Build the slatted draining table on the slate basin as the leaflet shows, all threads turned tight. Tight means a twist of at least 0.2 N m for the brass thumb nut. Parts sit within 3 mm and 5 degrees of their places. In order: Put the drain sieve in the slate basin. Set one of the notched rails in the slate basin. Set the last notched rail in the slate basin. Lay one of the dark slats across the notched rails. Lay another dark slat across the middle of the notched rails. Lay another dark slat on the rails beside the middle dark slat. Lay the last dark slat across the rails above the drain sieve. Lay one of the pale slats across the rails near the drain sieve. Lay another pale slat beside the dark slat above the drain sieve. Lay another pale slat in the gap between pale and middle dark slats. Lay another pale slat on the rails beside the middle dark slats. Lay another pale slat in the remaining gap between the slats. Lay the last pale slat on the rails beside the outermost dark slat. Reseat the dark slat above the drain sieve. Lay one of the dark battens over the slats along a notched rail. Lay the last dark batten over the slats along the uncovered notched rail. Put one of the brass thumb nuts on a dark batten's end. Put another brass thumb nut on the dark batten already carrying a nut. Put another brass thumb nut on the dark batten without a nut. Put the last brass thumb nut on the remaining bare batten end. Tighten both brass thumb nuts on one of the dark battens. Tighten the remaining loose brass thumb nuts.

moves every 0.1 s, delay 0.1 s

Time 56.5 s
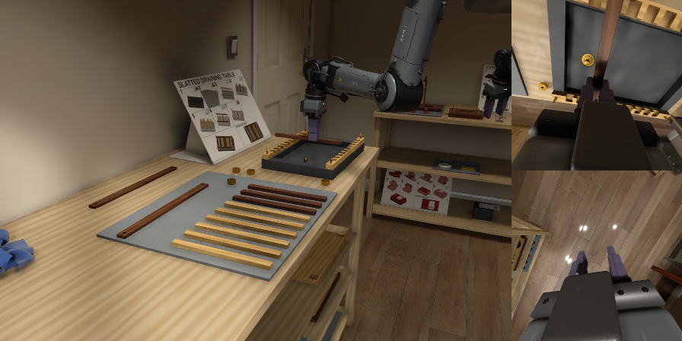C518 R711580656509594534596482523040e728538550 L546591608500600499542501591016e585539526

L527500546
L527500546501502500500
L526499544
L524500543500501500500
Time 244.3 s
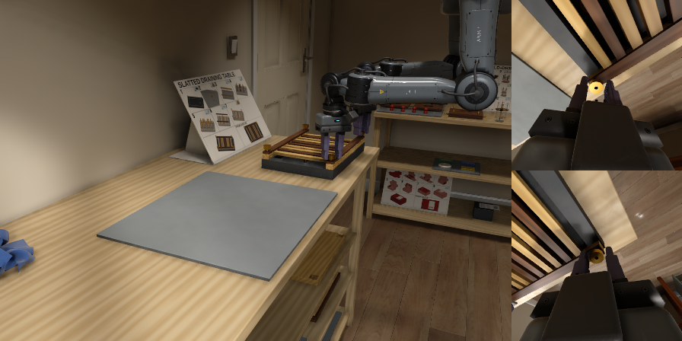C518 R592596648501600500568500573033e679539666 L555597575500600500593500537033e637539540

R500500500500447500500 L500500500500447500500
R500500501500447500500 L500500500500447501500
R500500500500447500500 L500500500500447501500
R500500499500447500500 L500500500500448500500
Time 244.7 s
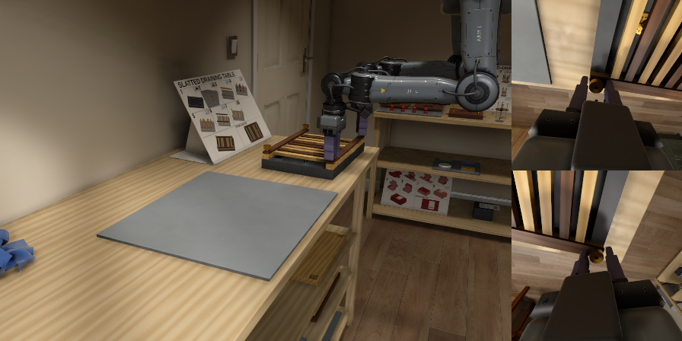C518 R593596648500600500493500600033e682538663 L555596575500600500537500593033e637539536

R500500500500447500500 L499500500500447500500
R500500501500447500500 L500500500500447500500
R500501500499447500500 L501500500500447500500
R500501500500447500500 L500500500500447500500
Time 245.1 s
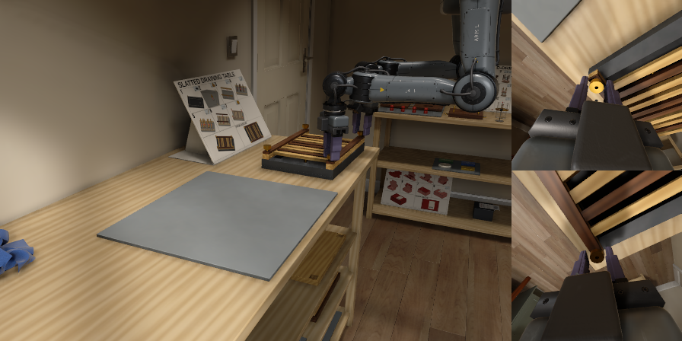C518 R592596648500600500422500563033e682538659 L555597575500600500457500591033e635539534

R500500500500447500500 L499500500500447500500
R500499501500448500500 L500500501500447500500
R500500500500448500500 L500500500500447500500
R500500500500447500500 L500500499500447500500
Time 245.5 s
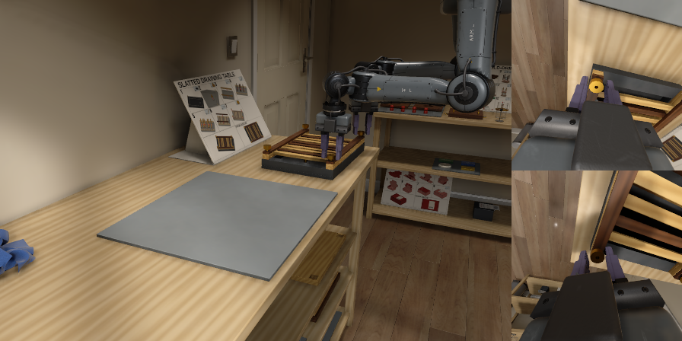C518 R593596648500600500401500487033e681539655 L555597575500600500405500530033e631540532

R499500500500447500500 L500500500500448500500
R500500499500447500500 L500500500500448500500
R500500500500448500500 L499500500499448500500
R500500500500453500500 L500500500499453500500
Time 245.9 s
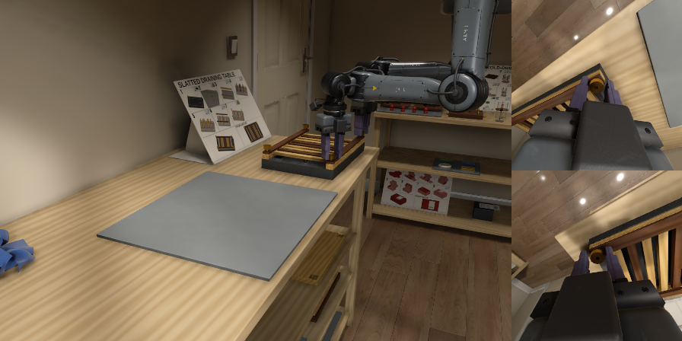C518 R593596648500600500442500418033e677539651 L555597575500600500412500452033e627540531

R500500500500461500500 L500500500500461500500
R500500500500478499500 L500500500500477500500
R500500500499493499500
hold
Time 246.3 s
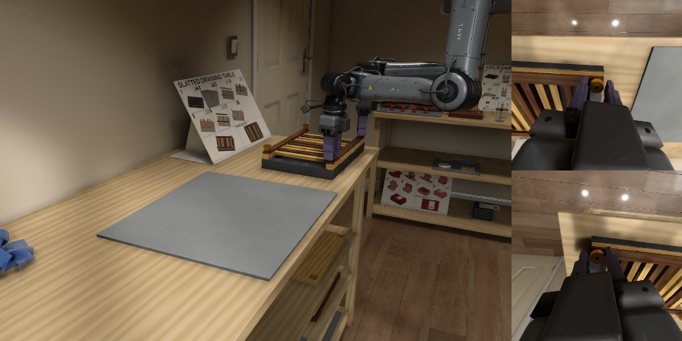C518 R592596648500600500486500401033e674539648 L555597575500600500444500417033e622539530

hold
R500500500501501500467 L500500500500500500467
L500500500
R500500500500500500500
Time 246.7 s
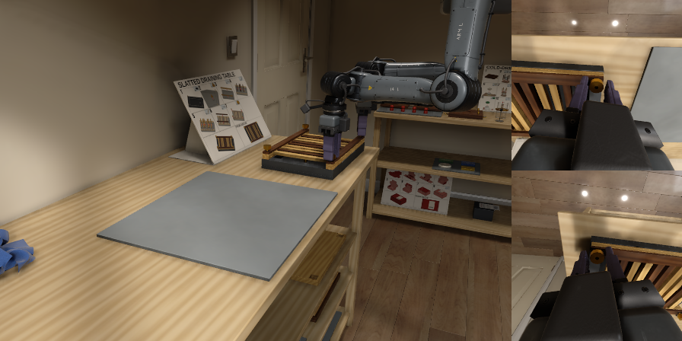C518 R592596648500600500485500401033e674539647 L555597575500600500444500417033e621539530

hold
hold
hold
R500500500500503500500 L500500500500503500500
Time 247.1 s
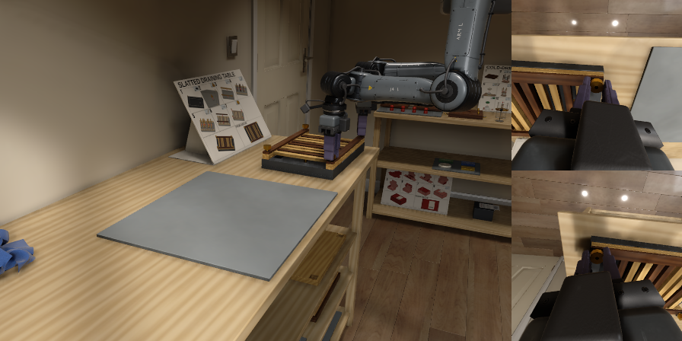C518 R592596648500600500485500401025e674539647 L555597575500600500444500417025e621539530

R500500500500515500500 L500500500500515500500
R500500500500529500500 L500500500500530500500
R500500500500542500500 L500500500500542500500
R500500500500550500500 L500500500500549500500
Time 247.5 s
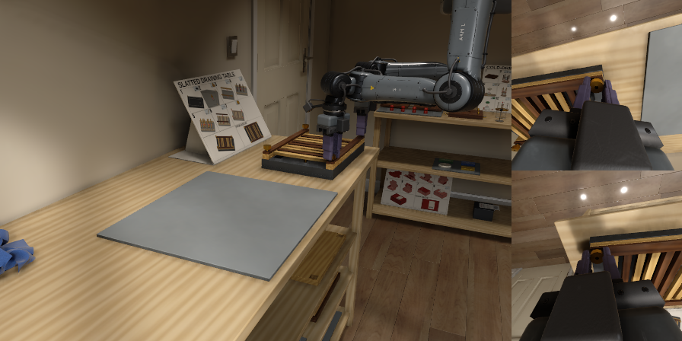C518 R592596648500600500455500410024e675539649 L555597575500600500421500439025e623539530

R500500500500553500500 L500500500500553500500
R500500500500553500500 L500500500500553500500
R500500501500553500500 L500500500500553500500
R500500501500553500500 L500500500500553499500
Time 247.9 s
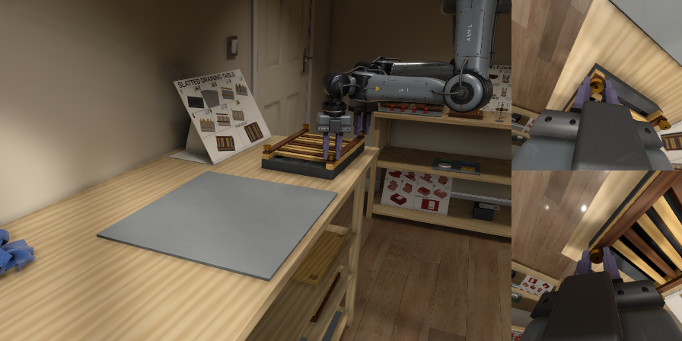C518 R592597648500600499404500471024e679539653 L555597575500600500401500515025e629540532

R500500501500553500500 L500500500500553499500
R500500501500553499500 L500500500499553500500
R501500501500553499500 L500500500499553500500
R501500501500553500500 L500500500500553500500
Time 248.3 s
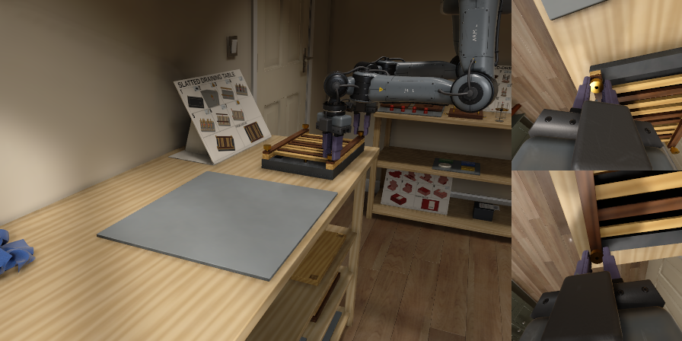C518 R592597648500600499413500550024e682538657 L555597575500600500443500582025e634539533

R501500501500553499500 L500500500500553500500
R501500500500553499500 L500500500499553500500
R501500500500553499500 L500500500500553500500
R501500500500553499500 L500500500500553500500
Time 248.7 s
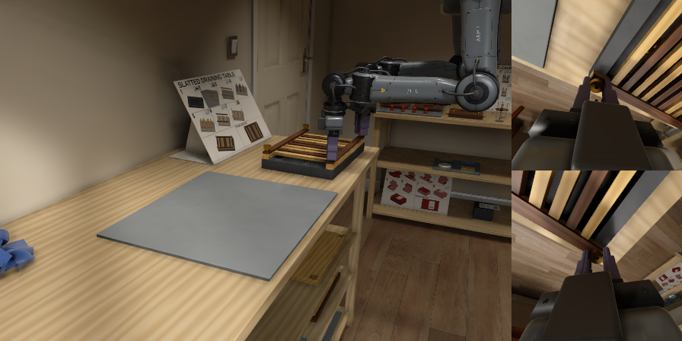C518 R592597648500600500477500597024e682538660 L555597575500600500521500598025e637539535

R501500500500553499500 L500500500499553500500
R501500500500553499500 L500500500499553500500
R501500500500553499500 L500500501500553500500
R501500500500553500500 L500500501500553500500
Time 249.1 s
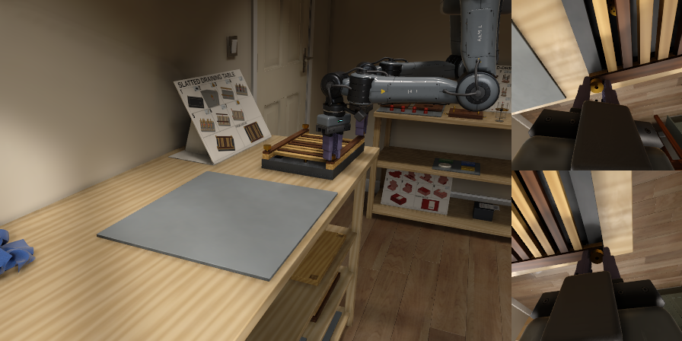C518 R592597648500600500555500583024e681538664 L555597575500600500586500551025e638539538

R501500500500553500500 L500500501500553500500
R501500500500553499500 L500500501500553500500
R500500500500553499500 L500500501500553500500
R500500500500553500500 L500500501500553500500
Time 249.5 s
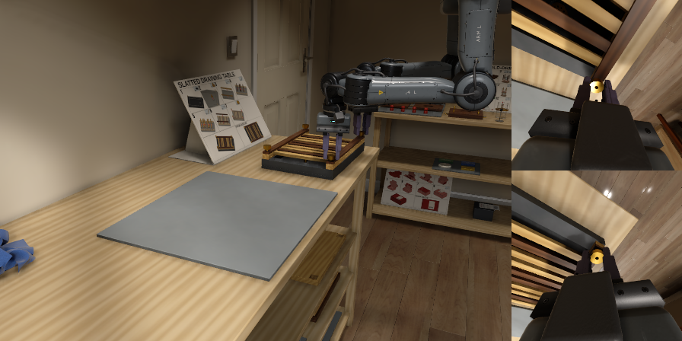C518 R592597648500600500599500517024e678539667 L555597574500600500596500472025e637539542

R500500500500553500500 L500499501500553500500
R500500500500552500500 L500499501500552500500
R500499500500547500500 L500499501500547500500e492500514
R500499500500539500500 L500499501500539500500
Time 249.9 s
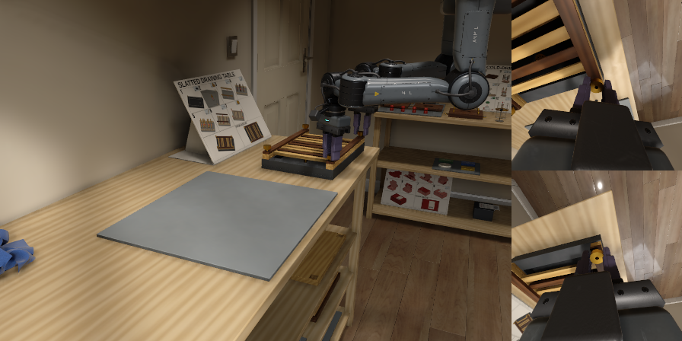C518 R592597648500600500581500441024e673539670 L555597575500600500547500412025e634540547

R500499500500522500500 L500499500500522500500
R500499500500507500500 L500499500500507500500
hold
hold
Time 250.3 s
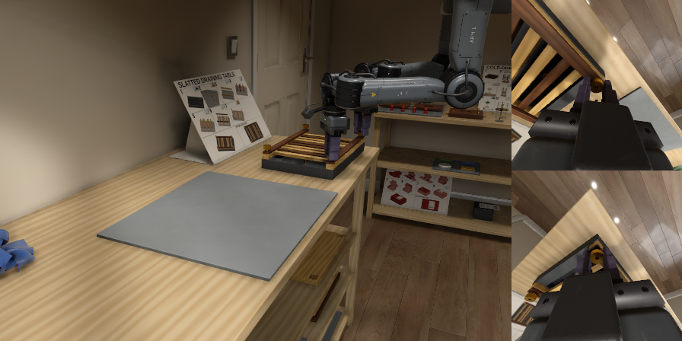C518 R592597648500600500561500421024e670539671 L555597575500600500521500402025e632540550

hold
hold
hold
L501498500
hold
hold
L500500500
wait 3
R500498500500500500510 L500500500500500500510
R500498500500500500509 L500500500500500500508
hold
hold
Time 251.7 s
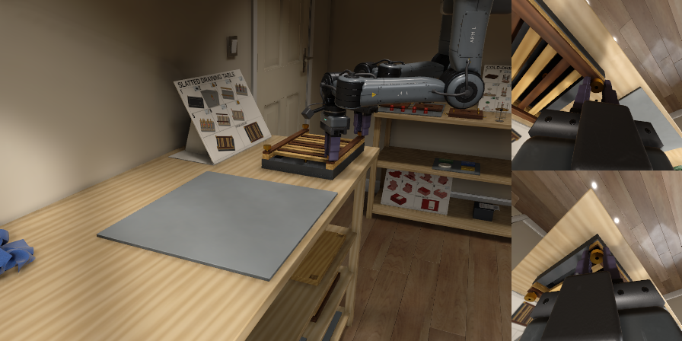C518 R592597648500600500561500421025e670539671 L555597575500600500521500402029e632540550

hold
hold
R500501500500494500500 L500500500500495500500
R500501500500481500500 L501499500500481500500
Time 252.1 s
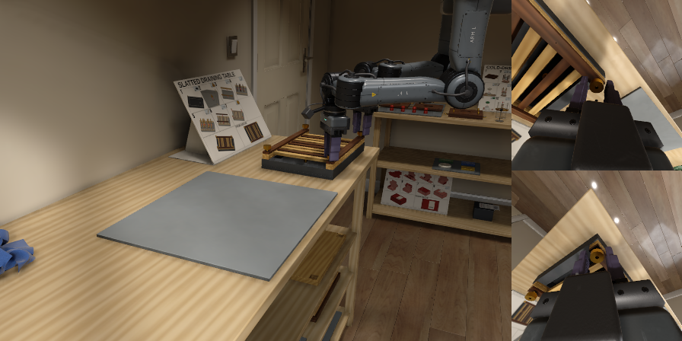C518 R592596648500600500562500421033e670539672 L555597575500600500522500402033e632540550

R500500499500467500500 L501498500500466500500
R500500500500455500500 L501499500500455500500
R500500500500449500500 L500500500500449500500
R501500500500447500500 L500500500500447500500
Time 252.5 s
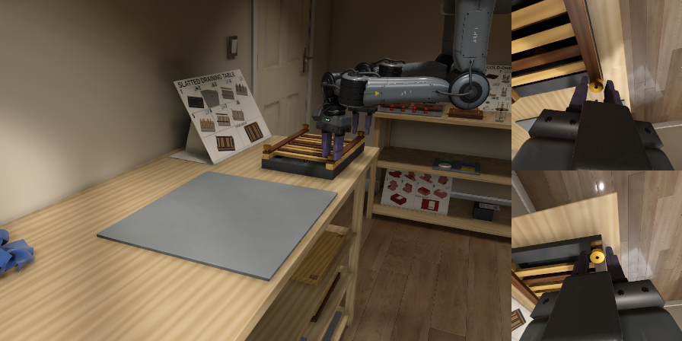C518 R592596648500600500594500466033e673539670 L555596575500600500570500429033e635540547

R500500500499447500500 L500500500500447500500
R500500500499447500500 L500500500500447500500
R500500500500447500500 L500500499499447500500
R500500500500447500500 L500500500499447500500
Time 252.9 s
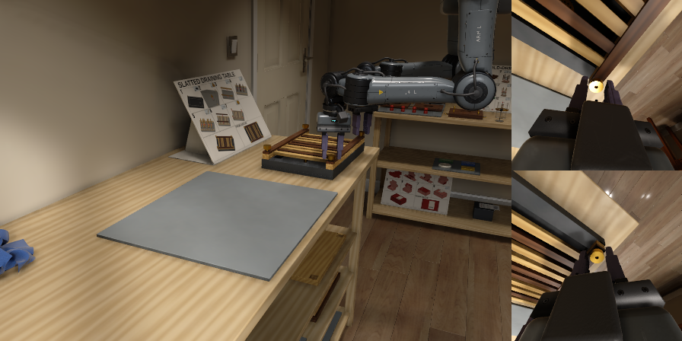C518 R592596648500600500589500546033e678539666 L555596574500600500600500503033e637539543

R500500500500447500500 L499500501500448501500
R500500500500447501500 L500500500500447501500
R500500500500448501500 L500500500500447500500
R500500500500448500500 L500500500500447500500
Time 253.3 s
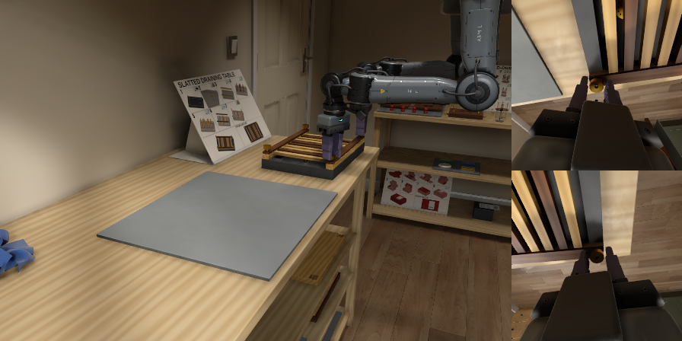C518 R592596648500600500527500596033e681538664 L555596575500600500566500575033e638539538

R499499500500447500500 L500500500500447501500
R500500500500447500500 L500500499500447501500
R501500500500447500500 L500500500500447500500
R500500500500447500500 L500500501500447500500
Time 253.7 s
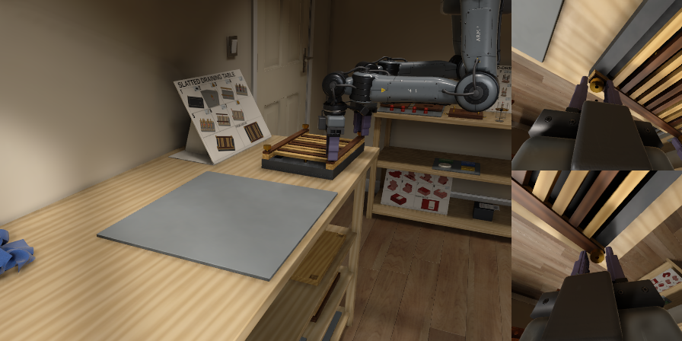C518 R592596648500600500449500586033e682538660 L555596574500600500490500600033e637539535

R500500500500447500500 L500500500500447500500
R500500500500447499500 L500500500500447500500
R500500500500447500500 L499500500500447500500
R499500500500447500500 L499500500500448500500
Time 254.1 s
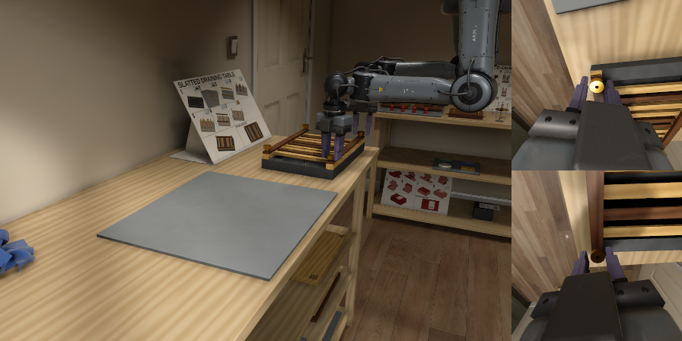C518 R592596648500600500402500521033e681539656 L555597575500600500421500561033e633539533

R501500500500447500500 L501500500500448500500
R500500500500447500500 L500500500500447501500
R500500500500447500500 L500500500500447500500
R500500500500447500500 L500500500500447500500
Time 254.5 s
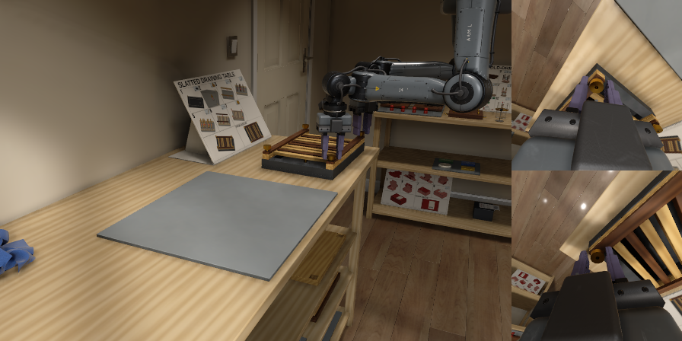C518 R593596648500600500418500443033e679539653 L555597575500600500401500484033e629540531

R499500500500450500500 L499500500500449500500
R500500500500455500500 L500500499500455500500
R500500500500466499500 L500500500500466500500
R500500500500483499500 L501500500499483500500
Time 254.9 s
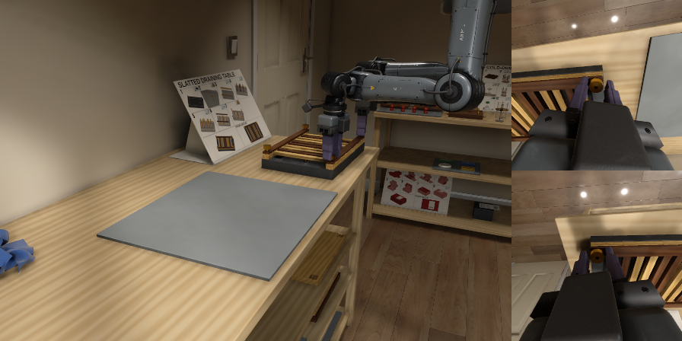C518 R592596648500600500477500403033e675539649 L555596574500600500437500423033e624540531

hold
R500500500500500500500 L500500500500500500500
hold
hold
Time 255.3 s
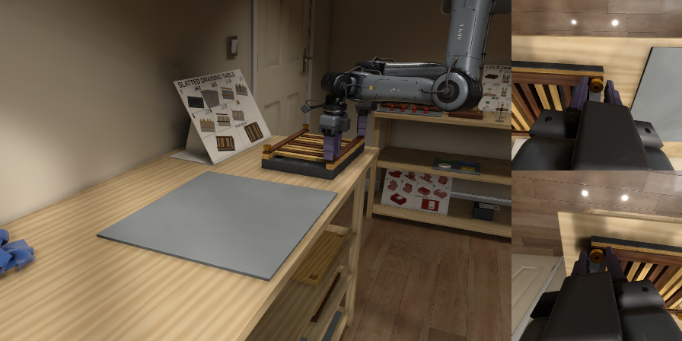C518 R592596648500600500485500401033e673539647 L555596575500600500444500417033e622539530

hold
hold
R500501500 L500501500
hold
hold
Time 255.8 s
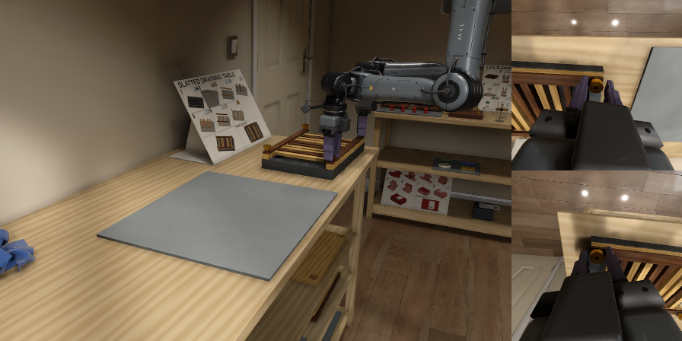C518 R592597648500600500485500401033e673539647 L555597574500600500444500417033e622539530

hold
R500500500500500500467 L499500500500500500467
hold
L500500500
hold
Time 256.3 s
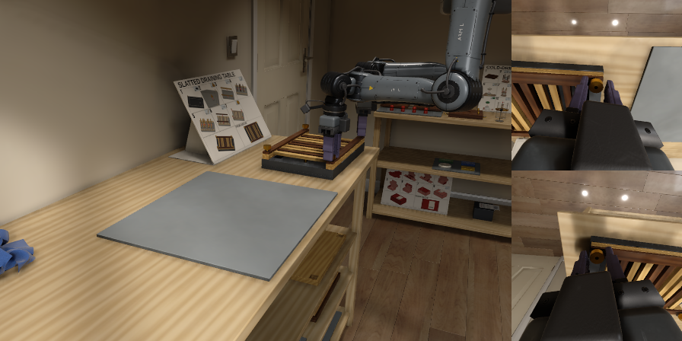C518 R592597648500600500485500401033e673539648 L555597575500600500444500417033e622539531

hold
hold
hold
hold
R500500500500505500500 L500500500500506500500
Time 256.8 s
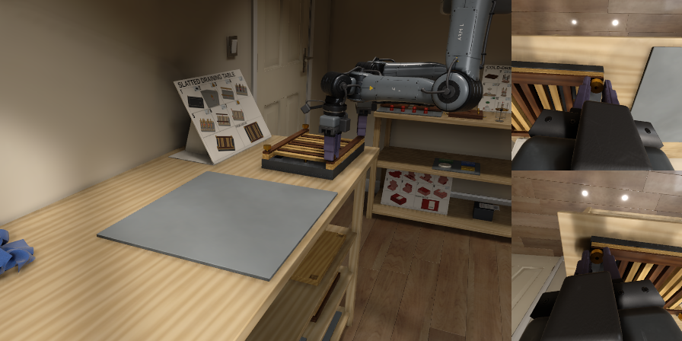C518 R592597648500600500485500401024e673539648 L555597575500600500444500417025e622539531

R500500500500519500500 L500500500500519500500
R500500500500534500500 L500500500500533500500
R500500500500545500500 L500500500500545499500
R500500500500551500500 L500500500500551499500
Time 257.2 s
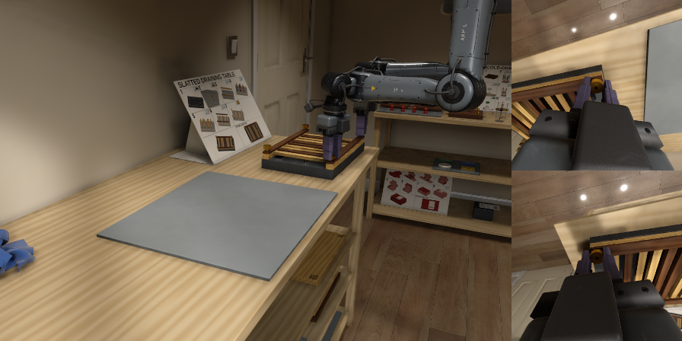C518 R592597648500600500450500413024e675539649 L555597575500600500418500443025e625540531

R500500500500553500500 L500500500500553500500
R500500500500553500500 L500500500500553500500
R500500500500553500500 L500500500500553500500
R500500501500553500500 L500500500500553500500
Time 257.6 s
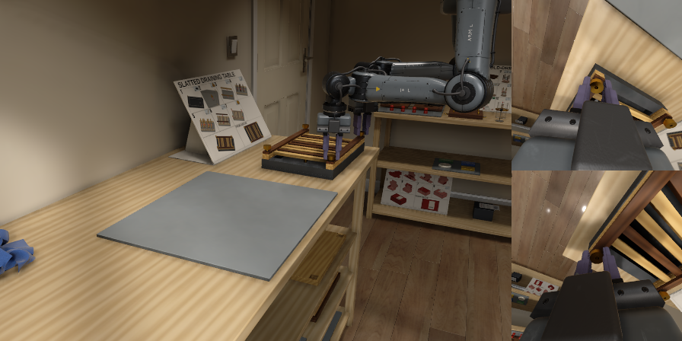C518 R592597648500600500403500477024e679539653 L555597575500600500402500521025e630540532

R500500501500553500500 L500500500500553500500
R500500501500553500500 L500500500500553500500
R500500501500553500500 L500500500500553500500
R501500500500553499500 L500500500500553500500
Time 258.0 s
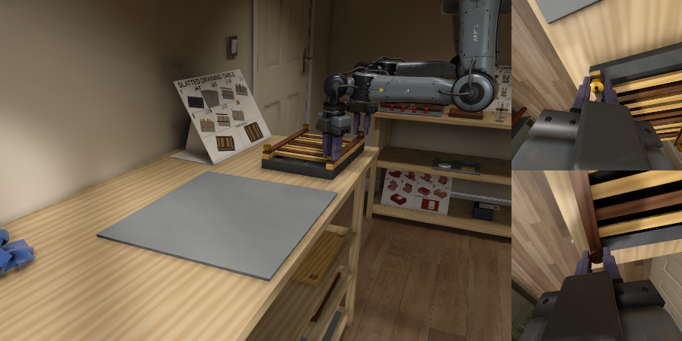C518 R592597648500600500416500555024e682538657 L555597575500600500448500586025e634539533

R501500500500553499500 L500500500499553500500
R501500500500553499500 L500500500499553500500
R501500500500553500500 L500499500500553500500
R501500500500553500500 L500499500500553500500
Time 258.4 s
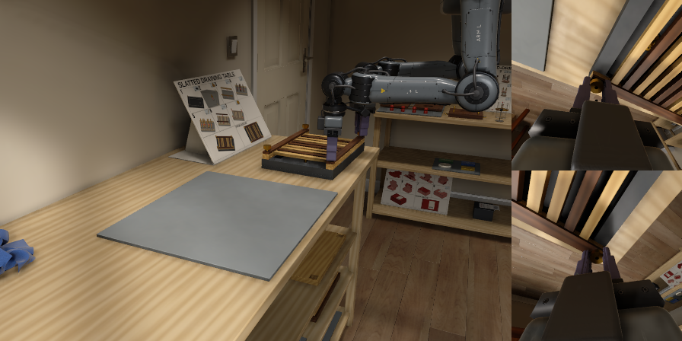C518 R592597648500600500483500599024e682538661 L555597575500600500527500596025e637539536

R501500500500553499500 L500499500500553500500
R501500500500553499500 L500499500499553500500
R501499500500553500500 L500499500499553500500
R501499500500553500500 L500499500500553500500
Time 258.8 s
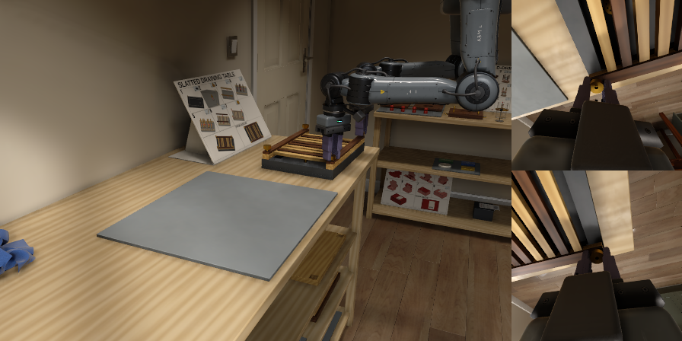C518 R592597648500600500560500580024e681538664 L555597575500600500589500546025e638539539

R500499500500553499500 L500499500500553500500
R500499500500553499500 L500499500500553500500
R500499500500553500500 L500499500500553500500
R500499500500553500500 L500499500500553500500
